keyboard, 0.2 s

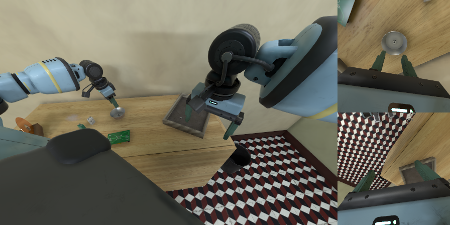R 114 267 217, 0 100 0, -84 0 55, 110. L -314 413 500, 10 99 11, -71 0 71, 44. Camera 1313, 0 70 72, 100 0 0

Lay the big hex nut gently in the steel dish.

L> r20 z33
